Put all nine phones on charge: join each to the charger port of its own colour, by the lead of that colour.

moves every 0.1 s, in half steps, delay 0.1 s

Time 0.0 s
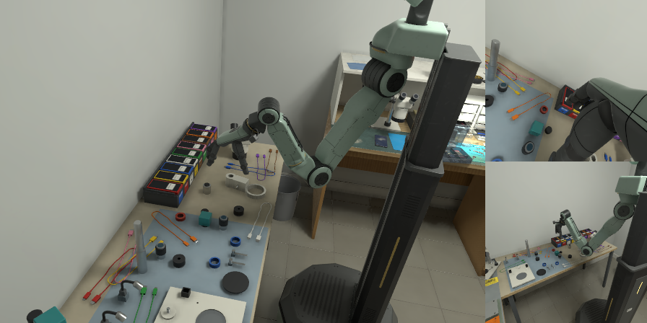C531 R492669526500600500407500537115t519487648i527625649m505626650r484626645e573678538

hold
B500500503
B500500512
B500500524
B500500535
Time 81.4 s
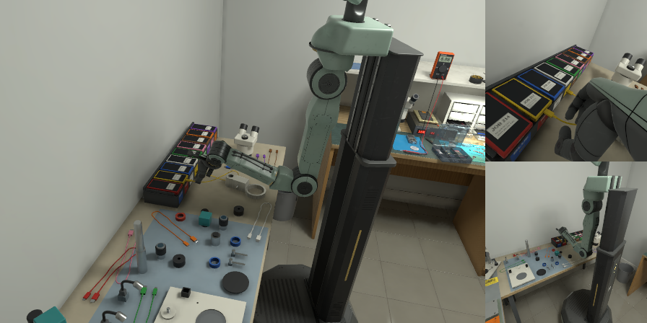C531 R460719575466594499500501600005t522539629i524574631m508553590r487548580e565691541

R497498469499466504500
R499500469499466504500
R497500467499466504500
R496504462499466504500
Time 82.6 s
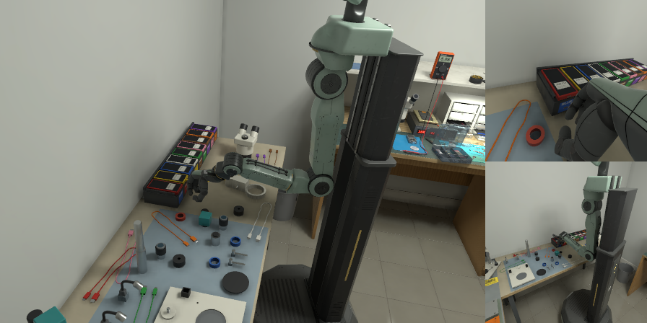C531 R458724550467592480449500586005t522539629i524574631m508553590r487548580e580690542

hold
hold
B495500500
B486500500
B475500500
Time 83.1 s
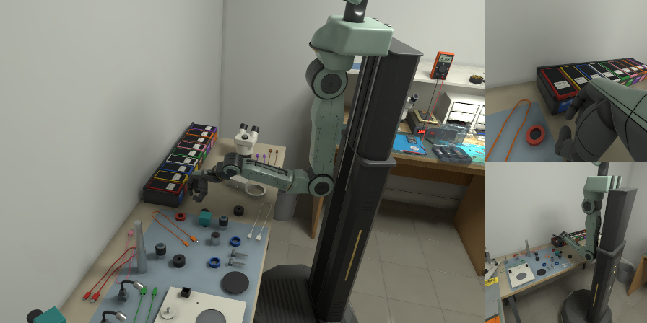C531 R458725550467592480449500586005t522539629i524574631m508553590r487548580e582690542

B466500501
B458500501
B452500501
B447500501
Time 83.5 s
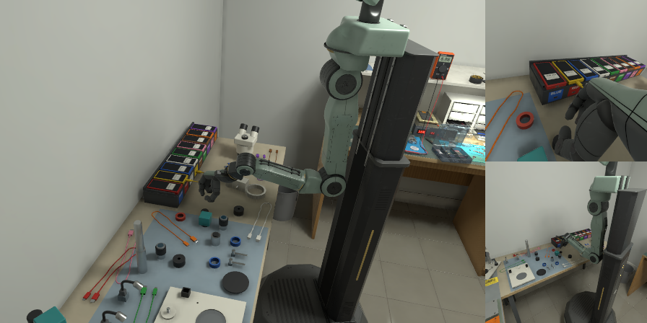C531 R475724551467592480448500586005t522539629i524574631m508553590r487548580e600690543

B443500501
B442500501
R502498500 B442500501
B443500501
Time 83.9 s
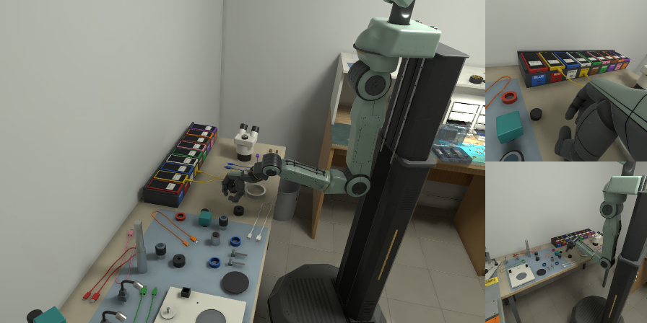C531 R497724552467592480448500586005t522539629i524574631m508553590r487548580e619690545

B447500500
B452500500
B459500501
B467500501
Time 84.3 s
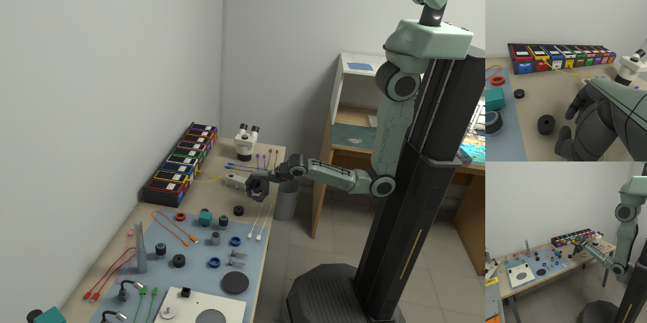C531 R523724554467592480448500585005t522539629i524574631m508553590r487548580e647690547

B476500500
B486500500
hold
hold
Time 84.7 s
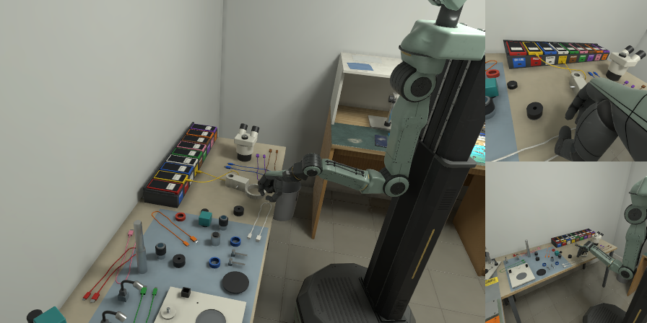C531 R532724555467592480448500585005t522539629i524574631m508553590r487548580e654690548

R495502493500494500500 B500500500
R497502487500486502500
R498504481498480502500
R495506474498474502500
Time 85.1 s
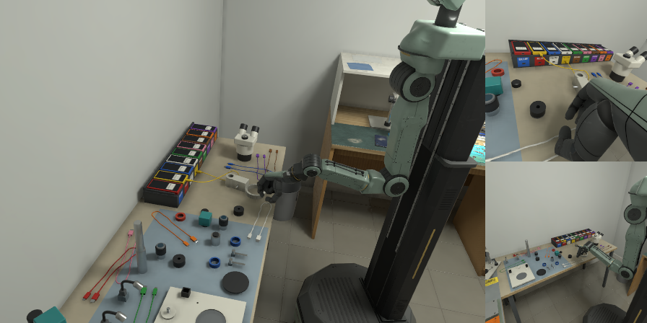C531 R531725553468592477442500581005t522539629i524574631m508553590r487548580e655690548

R492508470498468502500
R493508468498466502500
R493506468496466501500
R493506468496466501500
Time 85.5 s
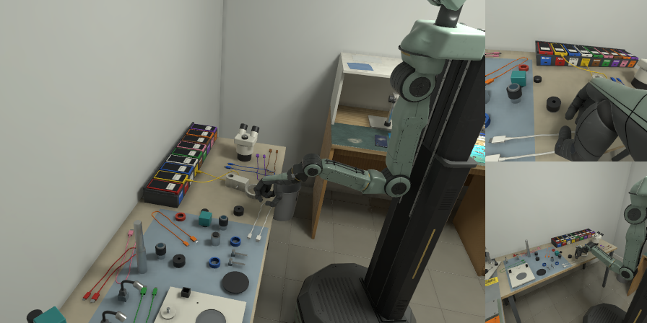C531 R530726546474591469424501565005t522539629i524574631m508553590r487548580e655690547

R493506468497468503500
R491508467497468503500
R490512463496466501500
R488516454496468501500
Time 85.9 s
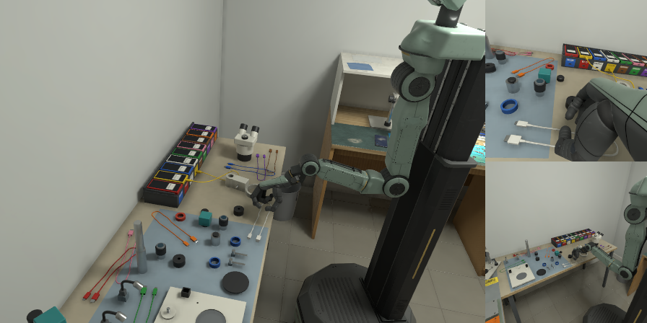C531 R529728538482590461410501544005t522539629i524574631m508553590r487548580e653690547

R488526446498474502500
R489536440498480502500
R491532451498490502500
R495522468
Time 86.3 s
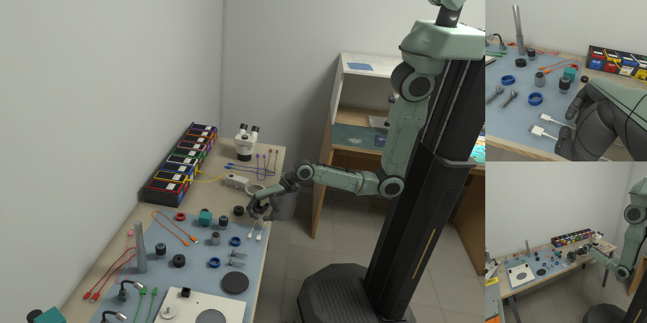C531 R526734526489589457404501527005t522539629i524574631m508553590r487548580e649691547

R497510485
R499502496
hold
hold
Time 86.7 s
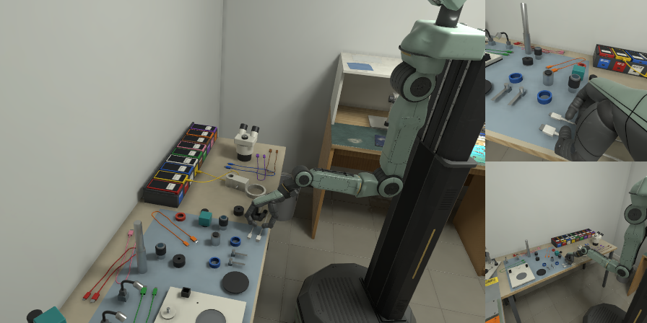C531 R526736523488589456404500527005t522539629i524574631m508553590r487548580e648691547

R502512492
R503526484
R503530484500502500500
R500526492
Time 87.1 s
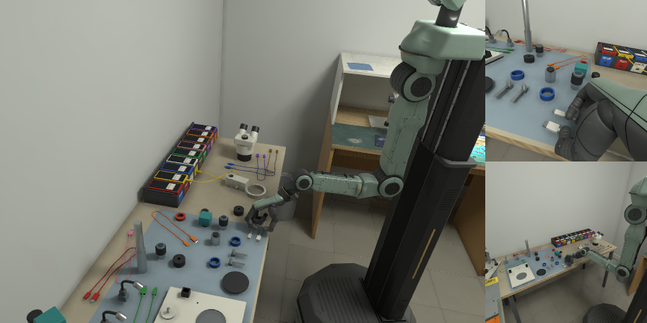C531 R526741520488589456404500527005t522539629i524574631m508553590r487548580e649691548

R500524498
R500520500
R500512500
hold
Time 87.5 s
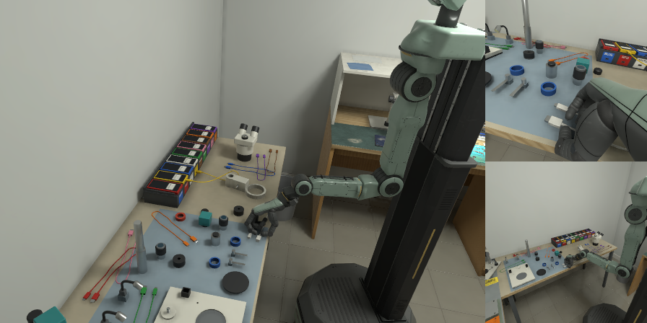C531 R526744520487589456404500528005t523539629i524574630m508553590r487548580e649690548

hold
Rt499502500i500497500
Rt500504500i501495500
hold
Rt500504500i501495500
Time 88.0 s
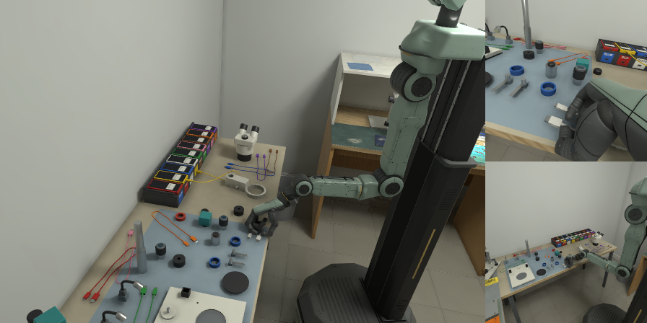C531 R526744520487589456404500528002t523541629i524571631m508553590r487548580e649691548

Ri500495500
Rt499503500i500495500
Rt499503500i500495500
Rt500504500i501495500
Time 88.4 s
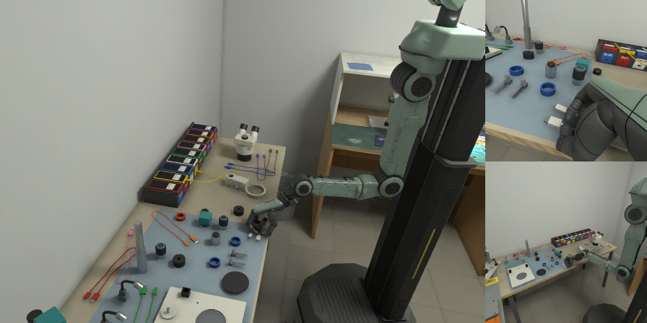C531 R526744520487589456404499528000t522544629i525568631m508553590r487548580e649691548

Rt500504500i501495499
Rt500499500i500499499
Rt500502499i500497498m500500499r500500499
Rt501504498i501494497m500499496r500500496
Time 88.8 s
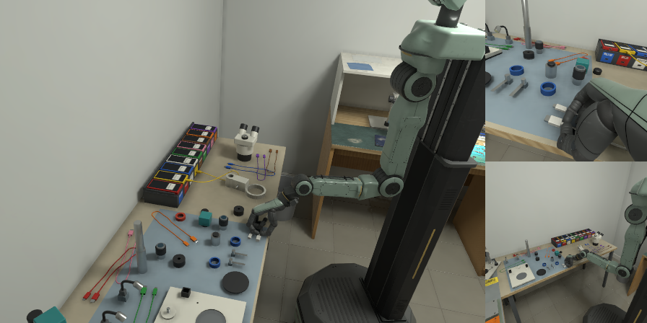C531 R526744520487589456404500528000t522546628i525564631m508553590r487548580e649691548

Rt501505498i501494497
Rt501506498m500500496r500500496
Ri501494497m500500496r500500497
Rm500500496r500500497
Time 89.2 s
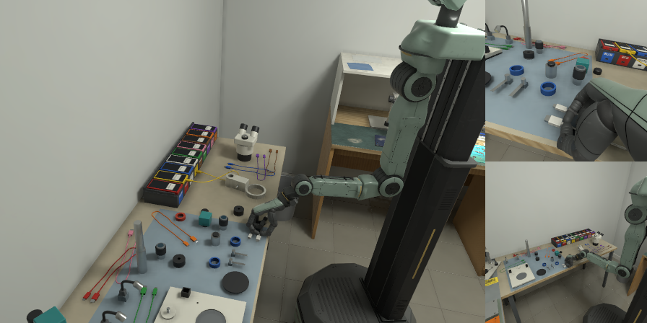C531 R526744520487589456404500528000t522546628i525564631m508552585r487548575e649691548

Rm500500496r500500497
R500496498m500500496r500501497
R500480498
R500454498t501505498m500500496r500501497
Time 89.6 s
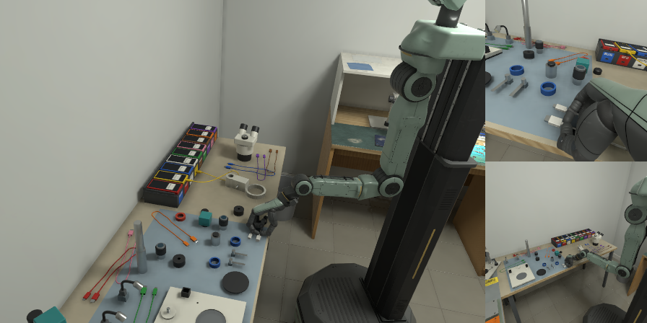C531 R526743520488589456404500528000t522546629i525564631m508552580r487549571e649691548

R498428500496500501500t501503499i501496498m500501497
R495408497489498504500m500501500r500501499
R491394496483498504500t500503498
R489386495479496503500t501504498i501495498
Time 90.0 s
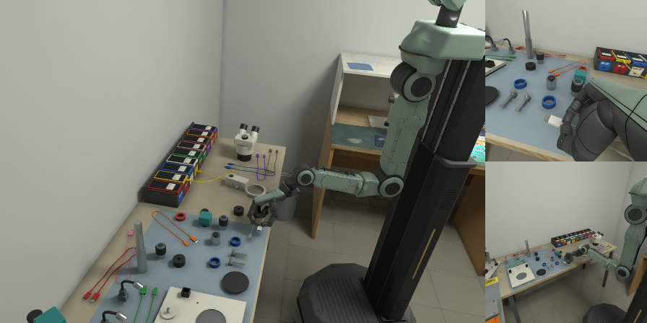C531 R525726519486586451404500527000t522546629i525564631m508553577r487550569e648691547

R489382493476496505500t501505497i501495497m500501500
R487382493476498505500i501494496m500501499r500501499
R487382493476496505500t501506497m500501498
R487380493476496505500t501507497i501493496r500501498
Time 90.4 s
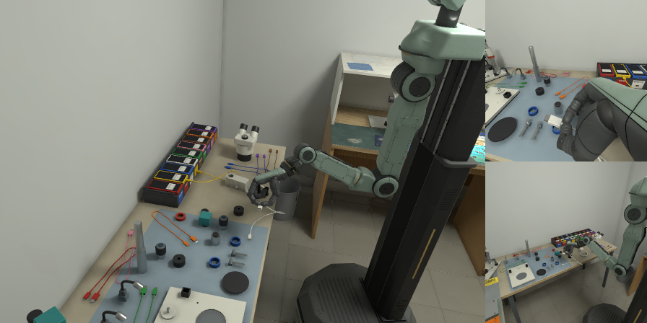C531 R523703517484578439403501526000t523546629i525564631m508554578r487551569e643691547

R489382493476498505500
R489384493476496505500
R487384493476496505500
R487384493476496505500
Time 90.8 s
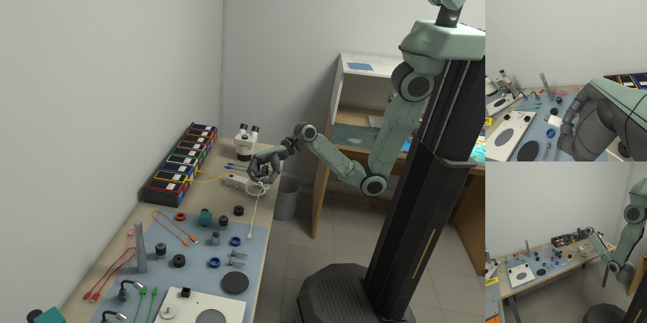C531 R520673515483563424403501523000t522546629i525564631m508554576r487552567e628690548

R487384493476498505500
R490384492476498507500
R490384492476496507500i501494496m500500499
R489384493476496505500
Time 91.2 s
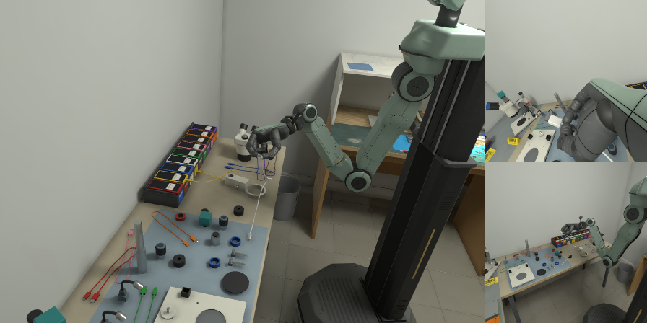C531 R518646513482548414402501521000t522546629i525564631m508554576r487552567e613686551

R487382493478498505500
R489382493483498504500i501493496
R493382494487498503500
R497388497491498502500
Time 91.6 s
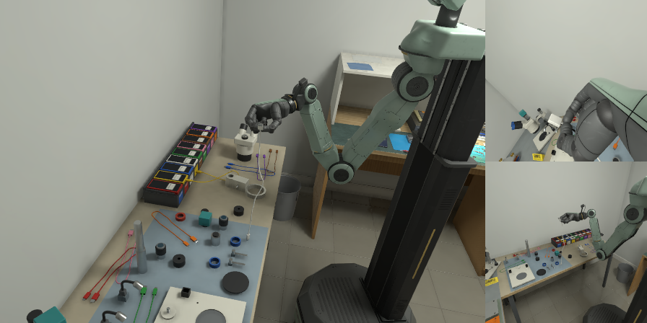C531 R515619511482534408402500519000t522546629i525564631m508554575r487552567e594678554

R498400500494500501500
R500420500
R500446498500500502500
R500468498
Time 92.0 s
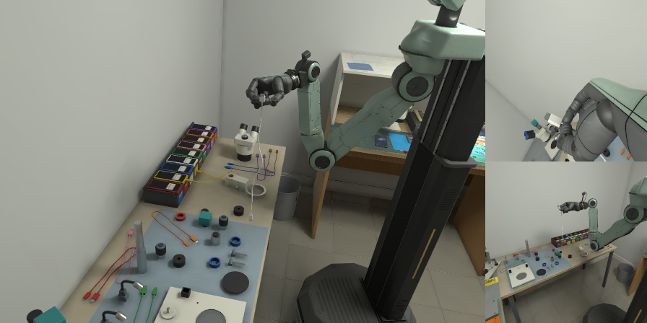C531 R515599511482531407402500519000t522546629i525564631m508554575r487552567e578667556

R500488500t500506497i501494497
Rt500504498i501496498m500500501
Rt500503498m500499503r500499502
Rm500499504r500499503
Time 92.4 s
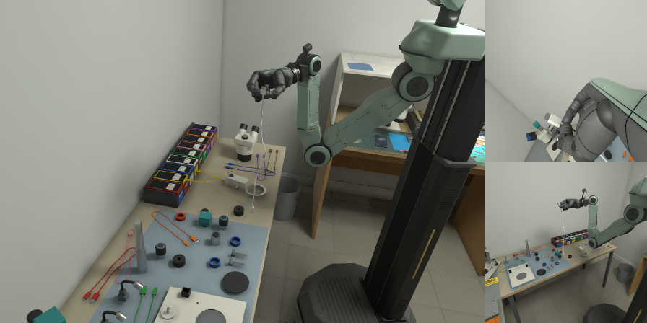C531 R515597511482531407402500519000t522546629i525564631m508554576r487552567e577666557

Rr500499503
Rm500500502r500499502
hold
hold
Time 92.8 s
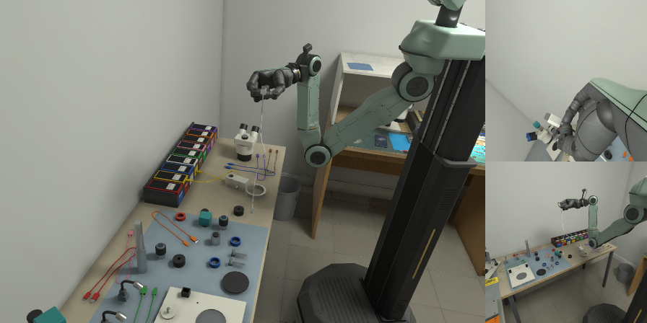C531 R515597511482531407402500519000t522546629i525563631m508553580r487550571e577666557

hold
hold
hold
hold
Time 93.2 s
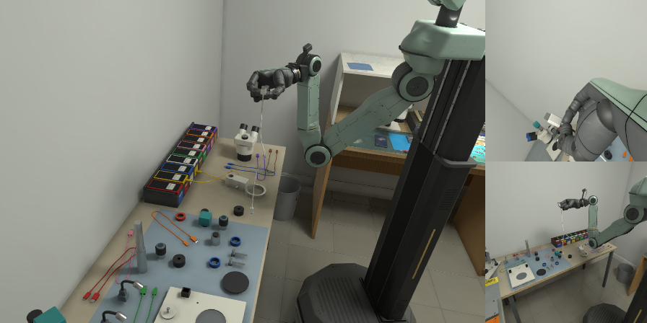C531 R515597511482531407402500519000t522546629i525563631m508553580r487550571e577666557

hold
hold
hold
hold
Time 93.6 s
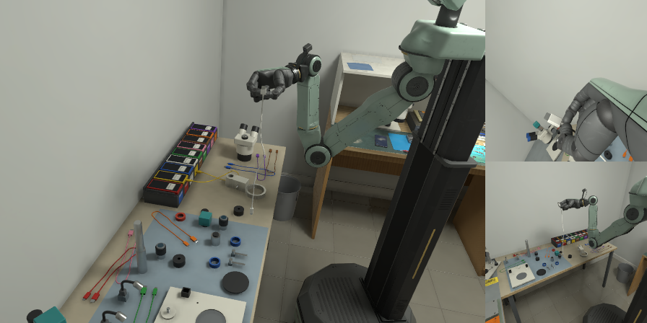C531 R515597511482531407402500519000t522546629i525563631m508553580r487550571e577666557

hold
hold
hold
hold
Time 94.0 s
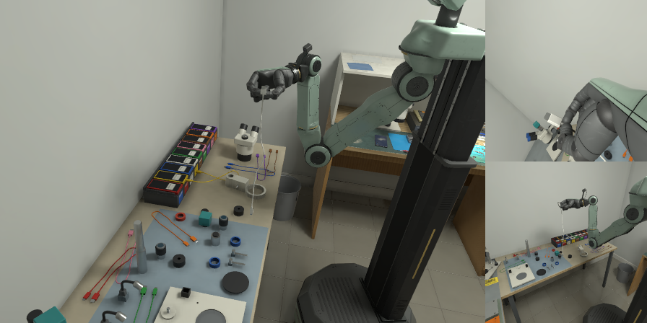C531 R515597511482531407402500519000t522546629i525563631m508553580r487550571e577666557

hold
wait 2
B506500500
B517500500
B529500500
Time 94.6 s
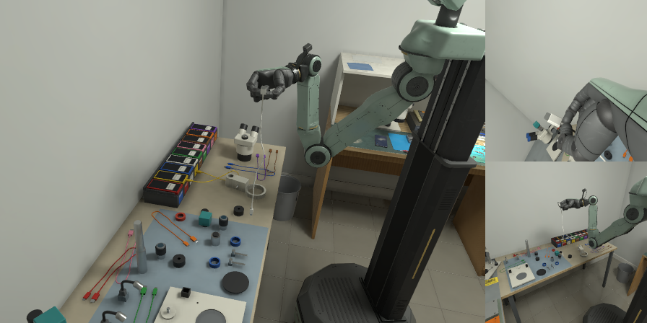C531 R514596511482531407402500519000t522546629i525563631m508553580r487550571e574666556

B540500500
B548500501
B553500501
B554500501
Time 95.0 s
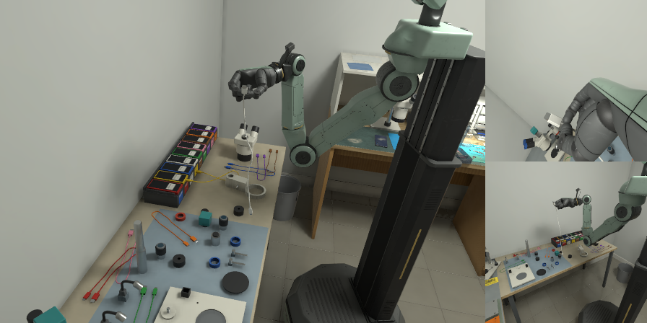C531 R495597509482531407402500519000t522546629i525563631m508553580r487550571e554666554

B554500500
B550500500
B545500500
B536500501
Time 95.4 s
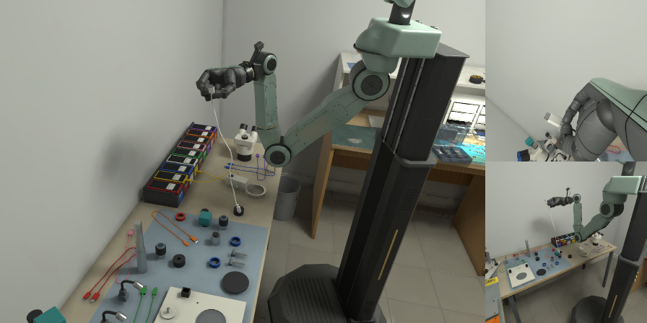C531 R471597506482531407402500519000t522546629i525563631m508553580r487550571e532666553

B525500501
B513500500
hold
hold
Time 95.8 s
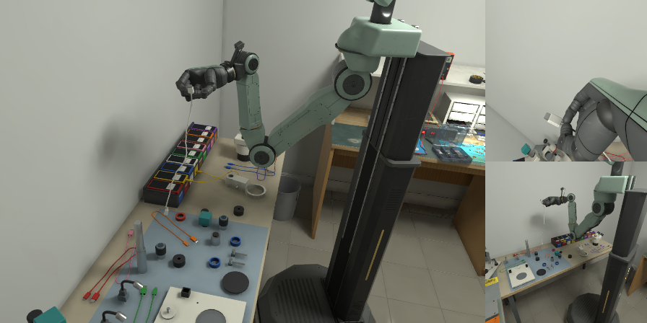C531 R462597505483531407402500518000t522546629i525563631m508553580r487550571e524666552

hold
hold
hold
hold
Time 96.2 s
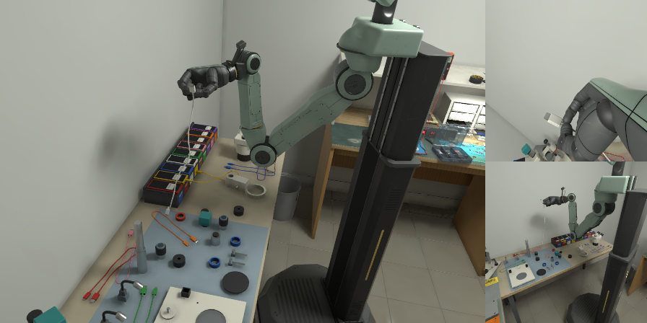C531 R463597506482531407402500519000t522546629i525563631m508553580r487550571e525666552

hold
hold
hold
hold
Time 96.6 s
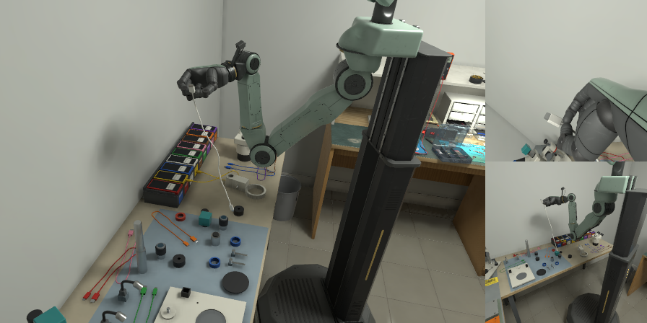C531 R463597506482531407402500519000t522546629i525563631m508553580r487550571e525666552

hold
hold
hold
hold
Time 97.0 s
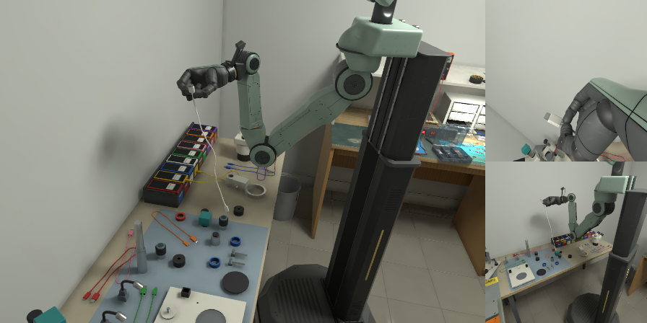C531 R463597506482531407402500519000t522546629i525563631m508553580r487550571e525666552

hold
hold
hold
hold
